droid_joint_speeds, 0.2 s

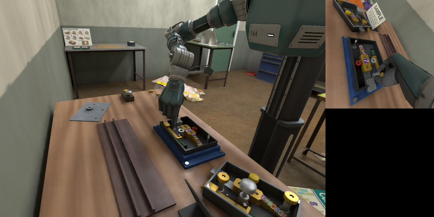R joints 56 46 -93 126 38 -48 28, 363 16 46, 1 1 -100, 47 89 1, 3, tips 15 34 125, 16 60 126, 7 44 65, -10 41 59, -22 41 53. Torso joints 814. Base. Camera 508 532 361, -17 -88 -45, -98 17 4

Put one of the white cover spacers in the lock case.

[0.00, 0.00, 0.00, 0.00, 0.00, 0.00, 0.00, 0.94, 0.000, -0.010, 0.001, -0.003, 0.014, 0.001, 0.000, 0.000, 0.000, 0.000, 0.000, 0.000, 0.000, 0.000, 0.000, 0.000, 0.000, 0.000, 0.00]
